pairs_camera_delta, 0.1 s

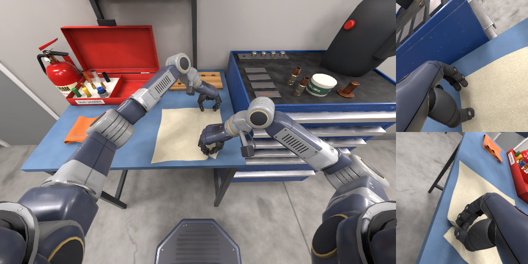R 45 73 546, -2 61 79, -99 -13 8, 0, tips 16 42 122, 22 56 125, 5 56 125, -11 43 56, -22 42 51. L 49 -110 672, 1 61 79, -99 14 -9, 40, tips 15 -20 125, 24 -75 126, 7 -75 126, -10 -40 65, -22 -39 57. Base. Head 0 52. Camera 1340, 0 -61 -79

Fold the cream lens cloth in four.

R: position x=+0 y=+1 z=+2 rotation rx=+0.0 ry=+0.2 rz=-0.1 thumb thumb_x=+3 thumb_y=+22 thumb_z=-10 index index_x=-2 index_y=-13 index_z=-5 middle middle_x=+0 middle_y=-12 middle_z=-6 ring ring_x=+0 ring_y=+0 ring_z=+0 little little_x=+1 little_y=+0 little_z=+0 | L: position x=+4 y=-1 z=+1 rotation rx=-0.1 ry=+0.6 rz=+0.8 grip=+6 thumb thumb_x=+0 thumb_y=+3 thumb_z=-1 index index_x=+0 index_y=-3 index_z=+0 middle middle_x=+0 middle_y=-1 middle_z=+0 ring ring_x=+0 ring_y=+0 ring_z=+0 little little_x=+0 little_y=+0 little_z=+2 | base forward=+0 left=+0 turn_left=+0.0
